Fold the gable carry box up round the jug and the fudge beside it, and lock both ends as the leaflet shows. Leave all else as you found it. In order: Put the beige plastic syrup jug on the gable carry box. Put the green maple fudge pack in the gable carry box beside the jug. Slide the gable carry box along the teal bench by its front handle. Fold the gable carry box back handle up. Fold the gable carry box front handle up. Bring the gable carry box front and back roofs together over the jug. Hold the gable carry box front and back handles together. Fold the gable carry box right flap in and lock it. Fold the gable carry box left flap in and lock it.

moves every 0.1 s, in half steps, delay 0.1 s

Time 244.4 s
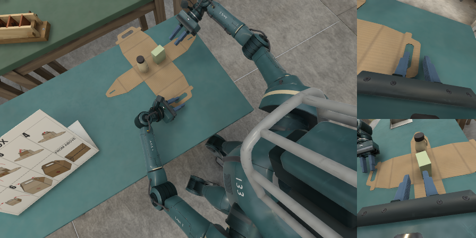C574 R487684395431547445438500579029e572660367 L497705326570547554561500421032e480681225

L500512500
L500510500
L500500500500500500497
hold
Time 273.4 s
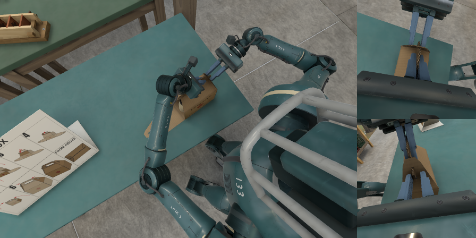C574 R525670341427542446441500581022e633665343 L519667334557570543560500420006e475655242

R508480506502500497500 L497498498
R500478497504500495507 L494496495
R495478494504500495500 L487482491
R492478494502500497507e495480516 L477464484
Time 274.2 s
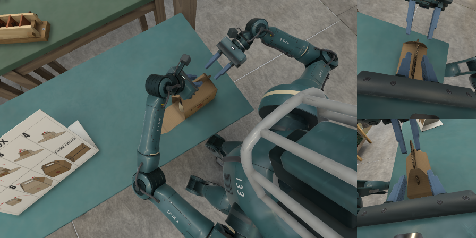C574 R525661340429548448441500581050e632660348 L512656329557570543560500420024e470649238

R476490482501500498500 L424506442
R469494478 L424526442
R466498475 L425536440e479532440
R466500475500500500496 L426540441
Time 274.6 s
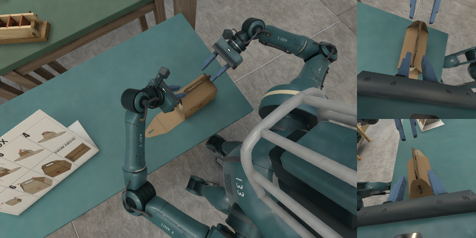C574 R520659336430550449441500581050e629655353 L496656316557570543560500420024e463651226

R469504478 L428544443
R471510479500500500491 L430546444501498498500
R473512480 L430550447506490495500
R474514481500500500491 L433554449513480489497
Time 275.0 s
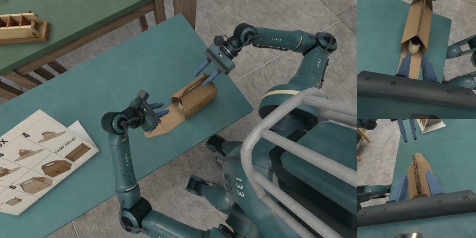C574 R513660331430550449441500581037e625649358 L480666303557570544561500420024e460658212

R477514484 L437556451515476486500
R481514486500502500484 L440560454516474485500
R488508493 L441562455516474485500
R497502498500500500481 L440562454515476486500
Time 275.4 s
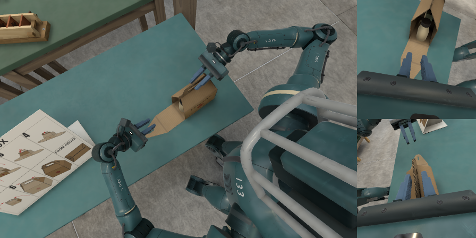C574 R508663327430550449441500581019e621643362 L466678292554559560573502432021e463670193

R500500500 L440562454515476486500
L445564457515476486500
L459566468510482490500
L477566481506490495500
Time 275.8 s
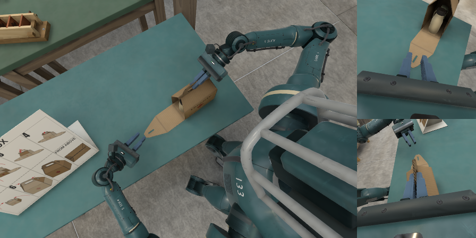C574 R507663327430550449441500581004e620642362 L453692282547545576585501447021e470678180

L490556493
R502500501 L497542500
R506496505496500505500 L499522502
R511492508494500508500
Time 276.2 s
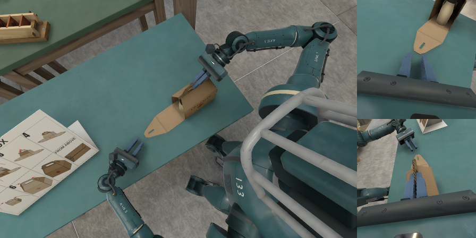C574 R507663327430550449441500581003e620642362 L450704279545542579587500451021e474683178

R515490511493500510500
R515490511493500510500e520528480 L503500502
R511492508494500508500 L513500519
R508494506494500505500 L522498538
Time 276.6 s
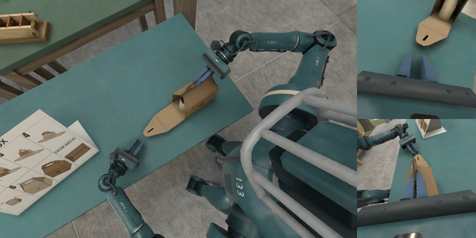C574 R510661329427543447441499581003e624649358 L450705279545542579587500451021e474683179

L529492551
L534482552
R500500500 L533460539
L530440527
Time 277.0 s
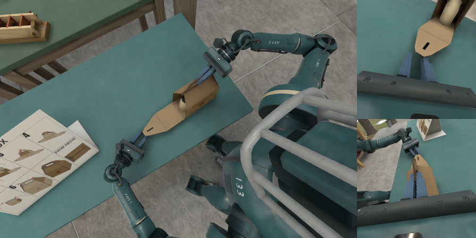C574 R511661330426541446441500581003e626651357 L456703289545542579587500451021e474684184

R498502499500500500500 L531432522
R495502494501500498500 L537434524e491490513
R491504491501500496500 L542438528500502500500
R488504489501500496500 L546442531500504500500
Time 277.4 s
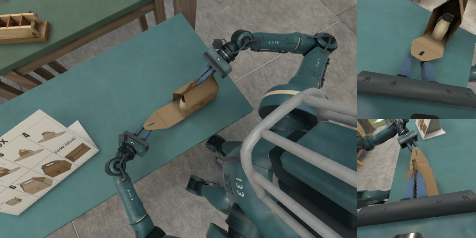C574 R510661330427543447441500581003e625649357 L463689295544542579587500451021e471681186

R487506491504500495500 L551448535500504500500
R487506491504500495500 L556454536501506498500
R490506493502500494500 L559462538501508498500
R494504495501500496500 L561470539500508500500
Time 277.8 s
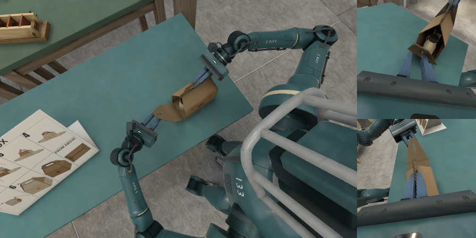C574 R508663328429548449441499581003e622644361 L474677303547542578585500448021e469679192

L557480537500506500500
L551488535500504500500
L542494531
L532498524
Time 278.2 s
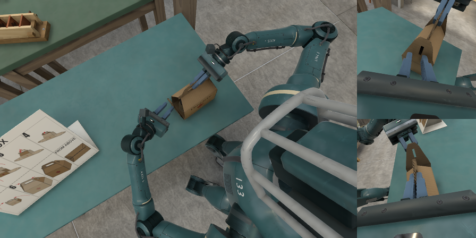C574 R507663327430550449441500581003e620642362 L486673311551542575583500444021e469678201

L525500516
L521500515
L518500513
L516500512
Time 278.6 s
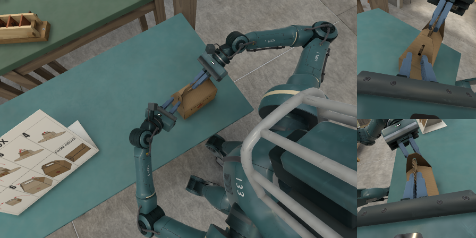C574 R507663327430550449441500581003e620642362 L493672315551542575583500444021e470678205

hold
L506498505
R498500499500500500500
hold
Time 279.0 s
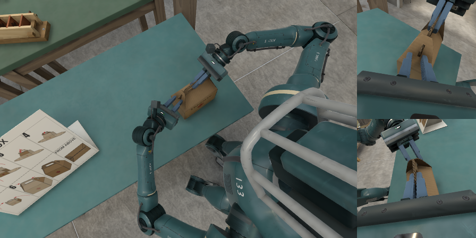C574 R507663327430550449441500581003e620642362 L494673317551542575583500444021e470678206

L502498501
L489494492
R497500498500500500512 L474490478501500498507
L464480468
R500500500500500500526 L463472463500500500518
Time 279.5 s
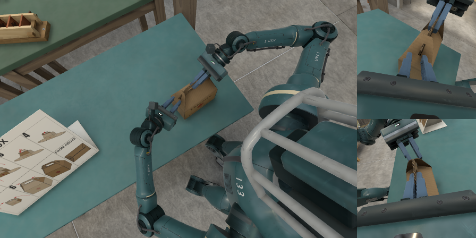C574 R507663327430550449441500581004e620642362 L492671315551542575583500444024e469677204

L468460462
R502498501 L472456460500500500517
R511488508 L474454461
R523476516 L476456465500500500509
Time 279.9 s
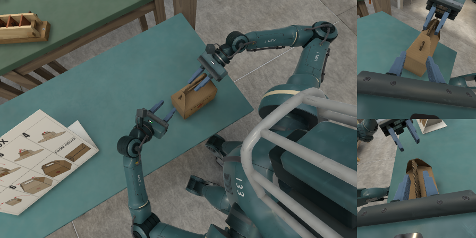C574 R507663327430550449441500581030e620642362 L484663306551542575583500444050e466674198

R534462525 L482464474
R544456532500500500509 L487474481
R555462543 L493488490e498498499
R563472553500500500519 L498496496e502502504
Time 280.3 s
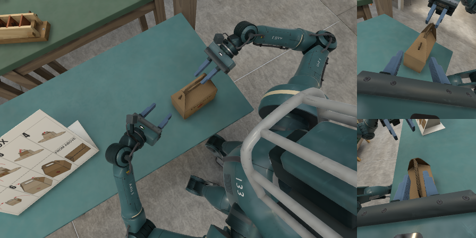C574 R514655333430550449441500581030e625650357 L480655300551542575583500444059e463670194

R565480557
R566484556500498500509
R559486551e513516482
R550488544501498498503
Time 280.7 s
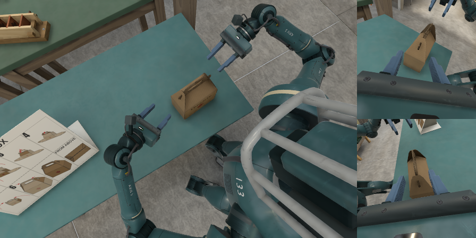C574 R529650345429549449441500581057e629659350 L480655299551542575583500444059e464670195

R538492533
R525494523500500500500
R512498511
hold
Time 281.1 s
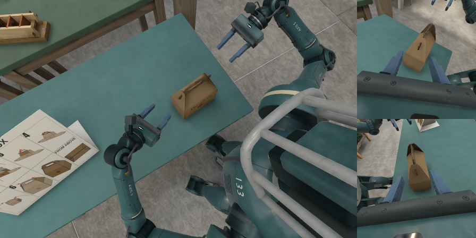C574 R537648352430550449441500581060e631661348 L480655299551542575583500444059e463671195

R500500500
hold
hold
hold
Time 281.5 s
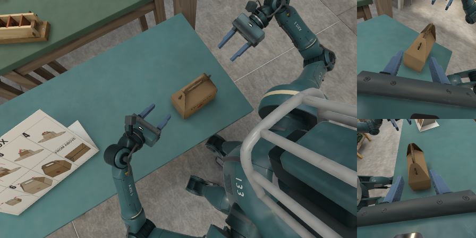C574 R538648353430550449441500581060e631661348 L480655299551542575583500444059e463671195

hold
hold
hold
hold
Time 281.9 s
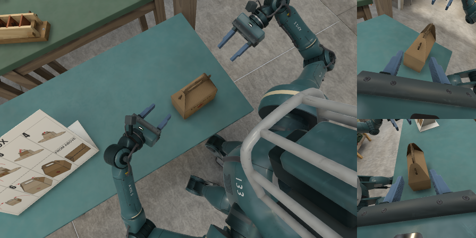C574 R538648353430550449441500581060e631661348 L480655299551542575583500444059e463671195

done
